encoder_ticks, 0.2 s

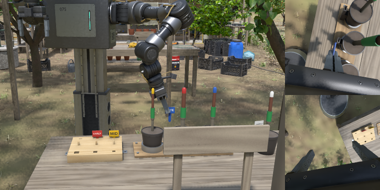R joints 145 15 -119 130 -47 34 -156, 370 -115 487, 0 0 -100, 0 100 0, 110. L joints 94 51 -134 107 -71 -18 68, 403 500 158, -7 37 -93, 98 20 0, 2. Torso joints 891. Base. Camera 1736 555 588, -96 -12 -26, -13 99 0
3702,2223,698,3523,1517,2435,273,110,3122,2634,526,3266,1242,1847,2819,2,891,0,0,2048

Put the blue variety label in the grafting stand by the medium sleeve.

3699,2222,698,3525,1518,2430,275,110,3107,2736,562,3221,1243,1820,2682,0,893,0,0,2048
